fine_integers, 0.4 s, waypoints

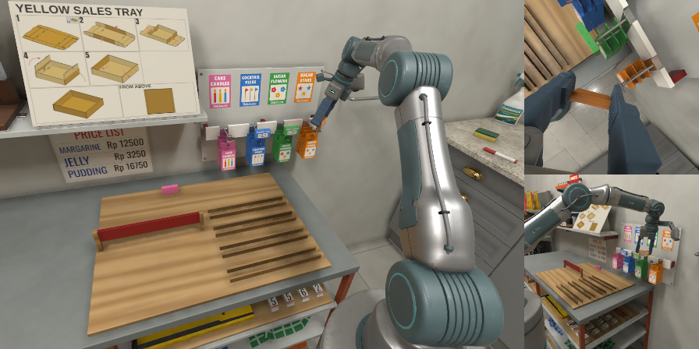R 693 -308 1087, 24 15 -96, 50 -87 -1, 56. Base. Camera -42 404 1507, 69 -45 -57, -50 -86 7
69311,-30827,108727,-29318,-7759,-4158,5583,0,0,0

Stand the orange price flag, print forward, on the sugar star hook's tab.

69920,-34645,108026,-31137,1240,-4464,5204,-10,-24,-1
